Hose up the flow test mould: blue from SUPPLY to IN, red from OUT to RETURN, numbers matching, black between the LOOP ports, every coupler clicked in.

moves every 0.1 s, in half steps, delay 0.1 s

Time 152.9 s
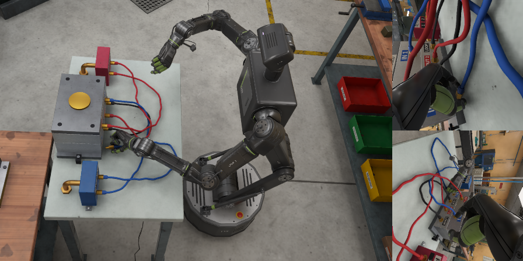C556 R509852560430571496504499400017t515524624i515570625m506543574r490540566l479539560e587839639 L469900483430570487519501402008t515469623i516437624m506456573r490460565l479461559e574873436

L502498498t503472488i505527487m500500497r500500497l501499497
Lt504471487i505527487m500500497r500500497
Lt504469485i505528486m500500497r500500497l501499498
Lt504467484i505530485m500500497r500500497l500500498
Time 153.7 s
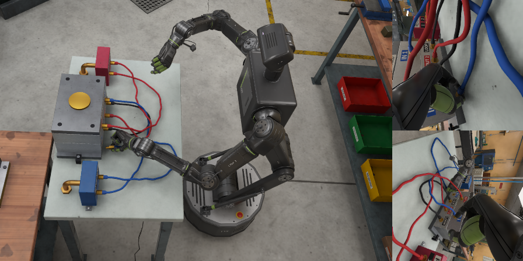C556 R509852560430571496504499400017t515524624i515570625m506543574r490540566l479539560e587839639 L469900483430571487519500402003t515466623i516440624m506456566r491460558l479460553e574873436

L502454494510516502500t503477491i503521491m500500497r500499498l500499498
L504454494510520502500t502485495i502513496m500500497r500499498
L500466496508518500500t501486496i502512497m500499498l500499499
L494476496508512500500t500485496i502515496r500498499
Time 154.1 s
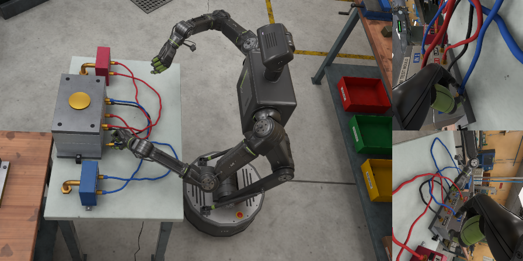C556 R509852560430571496504499400017t515524624i515570625m506543574r490540566l479539560e587839639 L470891482429570500507506400004t517467623i516440624m506456562r490459556l478459551e572869432

hold
L500494500502502500500t501480493i504519492m500500501
Lt500481493i503518493
Lt500484494i502515494
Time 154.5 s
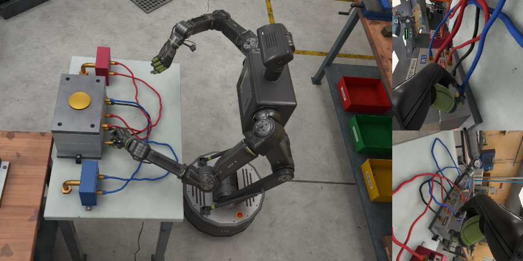C556 R509852560430571496504499400017t515524624i515570625m506543574r490540566l479539560e587839639 L469890483429570505502509400004t517467624i517440625m506455562r490457555l478458550e572868432

hold
L498496500
L494496504
L492496504
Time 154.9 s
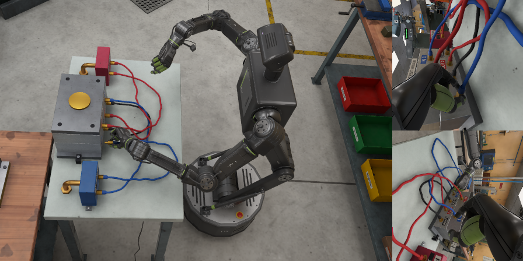C556 R509852560430571496504499400017t515524624i515570625m506543574r490540566l479539560e587839639 L468889483429570505502509400004t517467624i516440625m506455563r490457555l478458550e571868433

L492496502
L492498500
L494498500
L494496500
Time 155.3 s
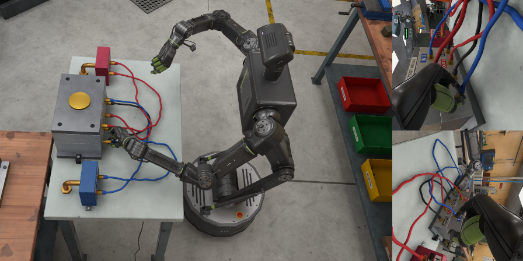C556 R509852560430571496504499400017t515524624i515570625m506543574r490540566l479539560e587839639 L466889483429570505502509400004t517467624i516440625m506455563r490457555l478458550e569867434

L494496498
L494498498
L492498498t500480493i503519493
Lt500476491i504523491
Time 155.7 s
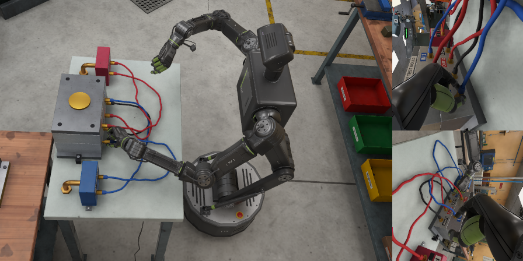C556 R509852560430571496504499400017t515524624i515570625m506543574r490540566l479539560e587839639 L465889483429570505502510400004t518467624i516440624m506455563r490457555l478458550e568866435

Lt501472488i505526488
Lt501469486i505530485
Lt501465483i504533482
Lt501464482i506534481
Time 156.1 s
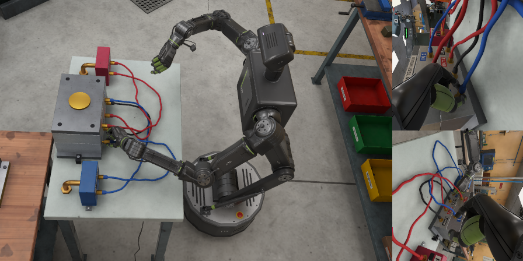C556 R509852560430571496504499400017t515524624i515570625m506543574r490540566l479539560e587839639 L464889484429570505502510400003t519466624i516441625m506455563r490457555l478458550e568866435

L500496494500506500500
L500496492500512498500
L496496492500510500500
L490496494
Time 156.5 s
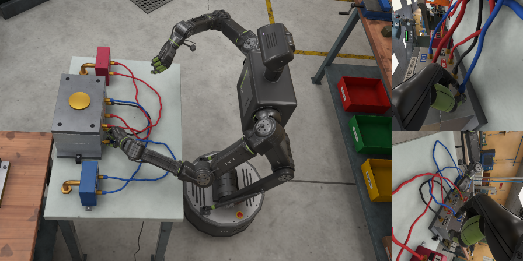C556 R509852560430571496504499400017t515524624i515570625m506543574r490540566l479539560e587839639 L464889483430571509497510401003t519466624i516441625m506455563r490457555l478458550e566864435

L486494495500500504500
L482496493
L480494493500498506500
L476494491500498508500
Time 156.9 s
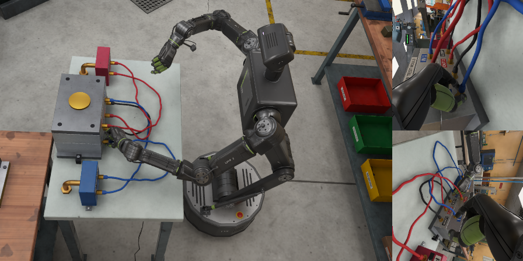C556 R509852560429571496504499400017t515524624i515570625m506543574r490540566l479539560e587840639 L463889483429570510495510401002t520465624i516441625m506455563r490457555l478458550e565863437

L472494491
L468494491500498506500
L470496491
L472496491
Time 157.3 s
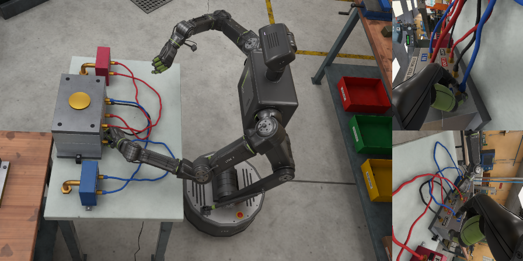C556 R509852560429571496504499400017t515524624i515570625m506543574r490540566l479539560e587840639 L461888483427568510495509401001t524465623i516441624m506455563r490457555l478458550e564862438

hold
hold
L492498494
L504500498t496465482
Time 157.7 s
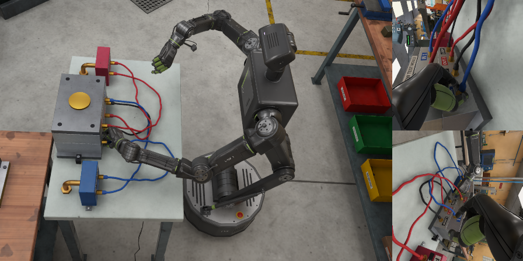C556 R509852560429571496504499400017t515524624i515570625m506543574r490540566l479539560e587840639 L460888483427568510494509401001t525465623i516441624m506455563r490457555l478458550e564863438

L506500498
L504500498502498502500
hold
hold
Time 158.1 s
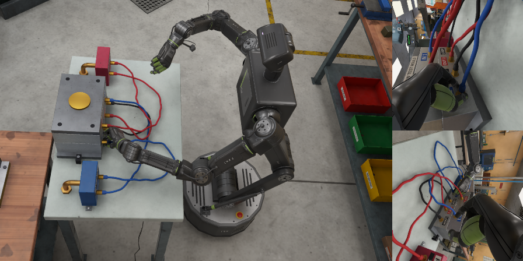C556 R508852560430571496504499400017t515524624i515570625m506543574r490540566l479539560e587839639 L461889483426567510495510401002t524465623i516441624m506455563r490457555l478458550e566864437

hold
hold
L504498498
L506498498
hold
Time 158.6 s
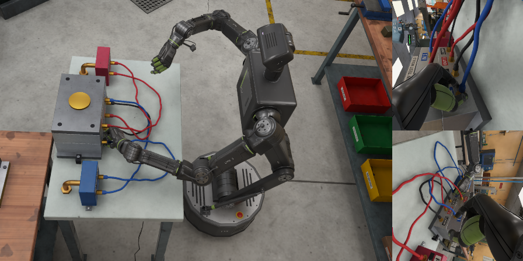C556 R508852560430571496504499400017t515524624i515570625m506543574r490540566l479539560e587839639 L461889483426567510496510401002t523465623i516441624m506455563r490457555l478458550e566864436

L506498498
hold
hold
L504498498t499481493i504519493
L502498498t501500500i500501500
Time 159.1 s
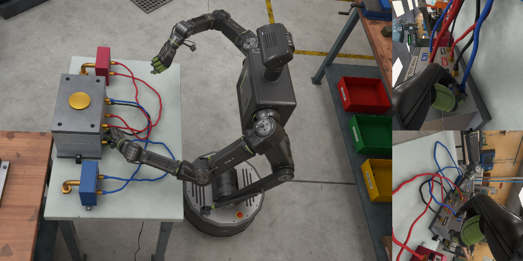C556 R509852560430571496504499400017t515524624i515570625m506543574r490540566l479539560e587839639 L461889483426567510496510401002t523465623i517441625m506455563r490457555l478458550e566864436

Lt500502500i499498500
L504496498t499503500i498496500
L514482495t497509500i499492500m500500502r500501502l500501501
L530464491t494510500i499491500m500503504r500502506l501502505
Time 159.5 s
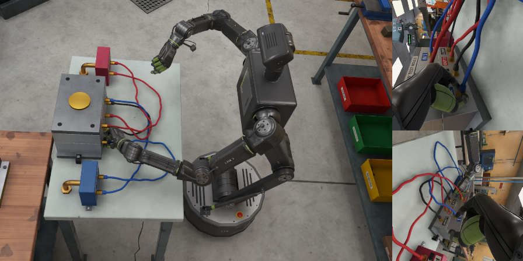C556 R509852560430571496504499400017t515524624i515570625m506543574r490540566l479539560e587839639 L462887482426567510496510401010t523470624i516435625m506455563r490457556l478458551e567865435

L549448482498500500500t494506500i500496500m500500505r500501504l500502504
L559438475t495502500i500499500m500500506r500503504l500502506
L565436469498500500500m500500506r500501505l500501504
L568438465498500500500m500500505l501500504
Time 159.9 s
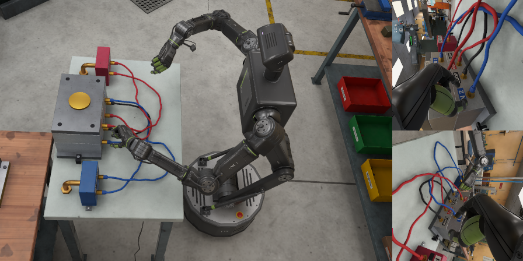C556 R509852560430571496504499400017t515524624i515570625m506543574r490540566l479539560e587839639 L474875478426567508496508400018t516476624i515431625m506457570r491460562l478461557e574865424

L568442461496500500500m500500503r500499503
L570444457496500500500t499499500m500500502
L572448455496500500500r500500501
L572450453
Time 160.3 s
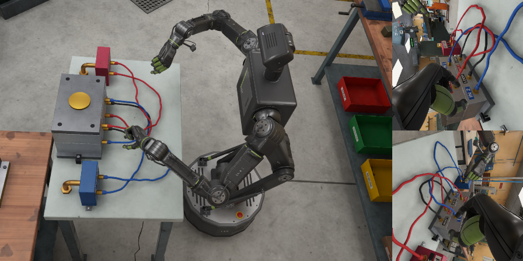C556 R509852560430571496504499400017t515524624i515570625m506543574r490540566l479539560e587839639 L489864469426567506496504400017t515476624i515431625m506457574r491460565l479461559e583863412

L572452451498500500500
L570456453496500500500
L562462459
L552468464498502498500
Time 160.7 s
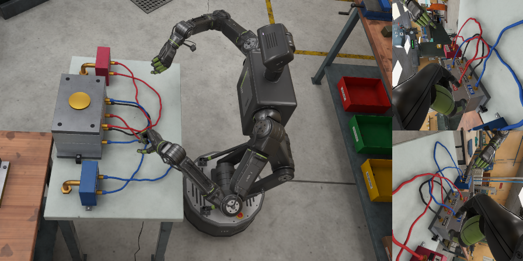C556 R509852560430571496504499400017t515524624i515570625m506543574r490540566l479539560e587839639 L504855459426567504496502400017t515476624i515431625m506457574r491460566l479460559e593858400

L539476474
L527484483498500500500
L514492491
hold
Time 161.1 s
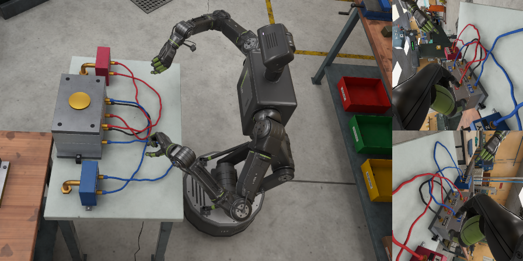C556 R509852560430571496504499400017t515524624i515570625m506543574r490540566l479539560e587840639 L510852455426567503496500400017t515476624i515431625m506457574r491460566l479460559e598854396

hold
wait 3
L502496500
hold
hold
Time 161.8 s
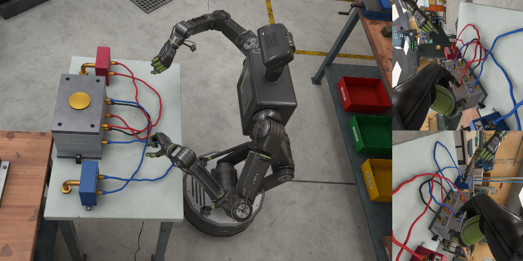C556 R509852560430571496504499400017t515524624i515570625m506543574r490540566l479539560e587840639 L510852455426567504496501400017t515476624i515431625m506457574r491460566l479460559e598854396

hold
hold
hold
hold
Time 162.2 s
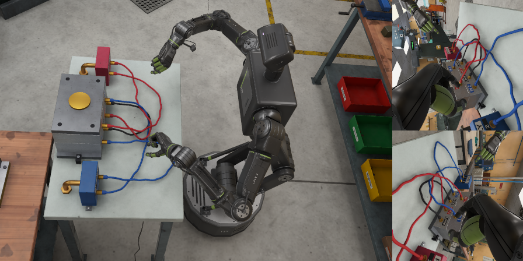C556 R509852560430571496504499400017t515524624i515570625m506543574r490540566l479539560e587840639 L510852455426567504496501400017t515476624i515431625m506457574r491460566l479460559e598854396

hold
hold
hold
hold
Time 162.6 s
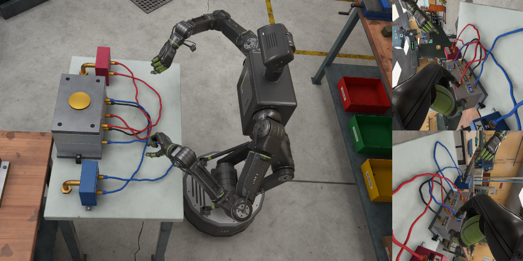C556 R509852560430571496504499400017t515524624i515570625m506543574r490540566l479539560e587840639 L510852455426567504496501400017t515476624i515431625m506457574r491460566l479460559e598854396

done
